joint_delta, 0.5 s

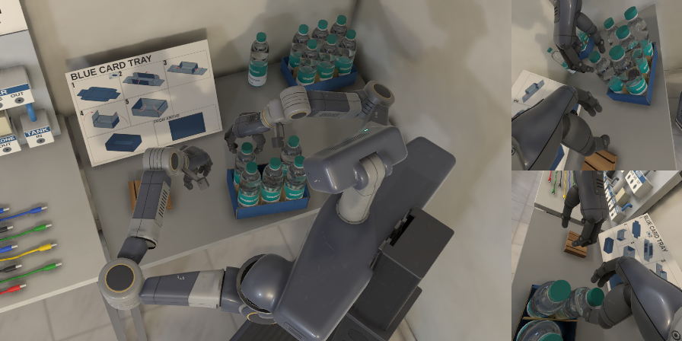R joints 58 74 -69 124 69 -84 28, 416 -149 212, 0 0 -100, 87 50 0, 45, tips 15 14 124, 25 74 126, 7 74 126, -10 40 60, -21 39 54. L joints 31 89 -84 90 107 -63 -30, 461 1 193, 0 0 -100, -8 100 0, 42, tips 15 -18 125, 24 -75 126, 7 -75 126, -10 -40 66, -22 -39 60. Torso joints 537. Base. Camera -149 672 1635, 29 -46 -84, -78 -62 7

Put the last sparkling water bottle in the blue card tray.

R495511517496516490502497t500504500i500501500m500501500r500500505l500500504 L500500500500500500500501t500501500i500500500m500499500r500500500l501500499 B500500500
